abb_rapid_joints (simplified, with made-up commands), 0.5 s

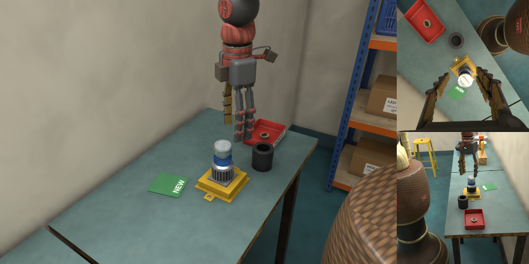R joints -13 0 36 106 0 37 -66, 474 108 173, 0 0 -100, -98 19 0, 73. Torso joints 247. Camera -47 497 567, 74 -41 -54, -50 -86 -4
MoveAbsJ [-13.4,0.5,36.1,106.2,0.3,36.9,-66.1], v10, fine, tool0;
g_MoveTo 73.0;
Set_torso [246.6];

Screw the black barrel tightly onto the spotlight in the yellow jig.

MoveAbsJ [-3.3,1.6,38.2,107.1,-0.2,32.9,-131.5], v200, fine, tool0;
